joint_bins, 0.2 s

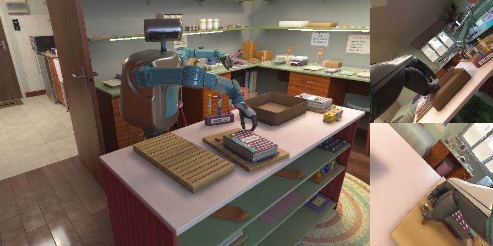R joints 110 20 -114 90 60 -77 108, 615 -133 854, 0 0 -100, 86 -51 0, 31, tips 15 24 124, 21 70 126, 4 70 125. L joints 93 110 -85 84 -7 74 90, 386 515 1038, 45 -50 -74, -49 56 -67, 14, tips 15 -32 124, 21 -61 126, 4 -61 125. Torso joints 217. Base. Camera 735 -1372 1385, -32 87 -38, 94 34 -3

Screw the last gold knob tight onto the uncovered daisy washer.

127 128 128 128 127 128 128 82 128 128 128 128 128 128 128 128 128 128 128 128 128 128 128 128 37 128 128 128 128 128 128 128 128 128 128 128 128 128
